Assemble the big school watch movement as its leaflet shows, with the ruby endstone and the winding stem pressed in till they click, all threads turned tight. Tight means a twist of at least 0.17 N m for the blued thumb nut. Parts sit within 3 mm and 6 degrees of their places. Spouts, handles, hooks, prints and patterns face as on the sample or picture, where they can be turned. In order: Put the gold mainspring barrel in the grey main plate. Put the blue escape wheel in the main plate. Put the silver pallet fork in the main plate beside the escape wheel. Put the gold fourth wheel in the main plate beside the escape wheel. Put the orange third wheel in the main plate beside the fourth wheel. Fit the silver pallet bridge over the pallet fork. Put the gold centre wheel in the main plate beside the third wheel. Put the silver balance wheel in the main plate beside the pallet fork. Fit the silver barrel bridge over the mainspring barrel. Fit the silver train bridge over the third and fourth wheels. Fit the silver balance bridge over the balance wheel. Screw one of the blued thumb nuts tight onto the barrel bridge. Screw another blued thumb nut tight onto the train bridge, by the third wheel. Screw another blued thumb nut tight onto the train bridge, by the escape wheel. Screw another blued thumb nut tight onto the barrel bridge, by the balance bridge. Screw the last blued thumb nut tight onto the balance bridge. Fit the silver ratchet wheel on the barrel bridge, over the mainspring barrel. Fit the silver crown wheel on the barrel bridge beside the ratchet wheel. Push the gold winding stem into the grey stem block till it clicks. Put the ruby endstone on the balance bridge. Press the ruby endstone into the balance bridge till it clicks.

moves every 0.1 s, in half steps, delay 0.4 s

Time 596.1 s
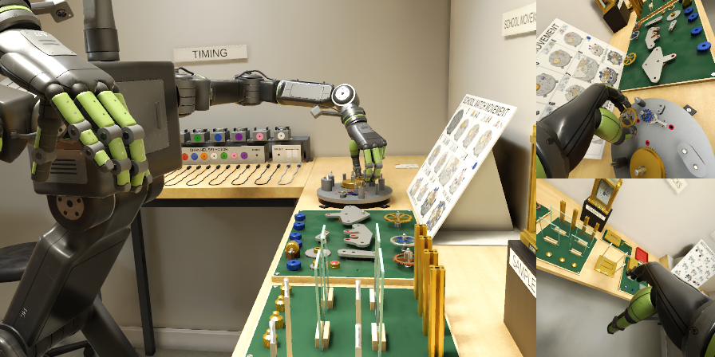C512 R454524366499600500594501465096t515488623i521606624m504606625r487607622l472604602e374525375 L556576562500600497464503593035t515479624i524429625m506428625r490457556l478459551e484516619

hold
hold
hold
L500496497
hold
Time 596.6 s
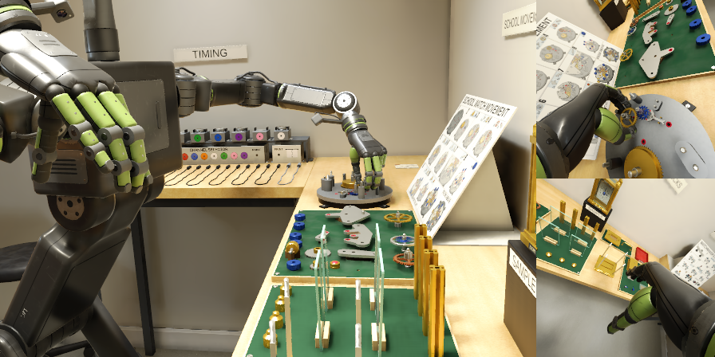C512 R454524366499600500594501465096t515488623i521606624m504606625r487607622l472604602e374525375 L557578562500600498464502593035t515479624i524429625m506428625r490457556l478459551e484516618

L498498499
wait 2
L497500500
L494504501
L496506502
L499504502
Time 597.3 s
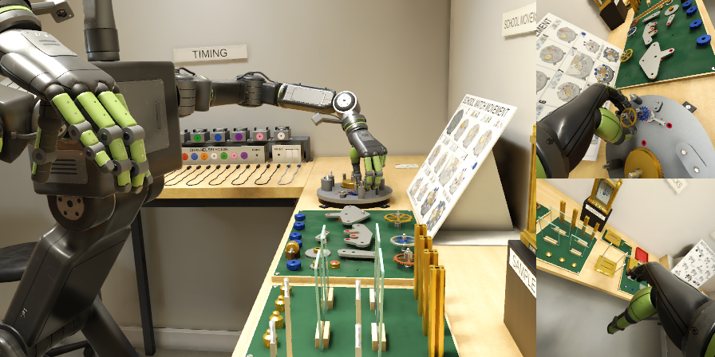C512 R454524366499600500594501465096t515488623i521606624m504606625r487607622l472604602e374525375 L557578561500600498464502593035t515479624i524429625m506428625r490457556l478459551e484516618

L500504500
L498504499
hold
hold
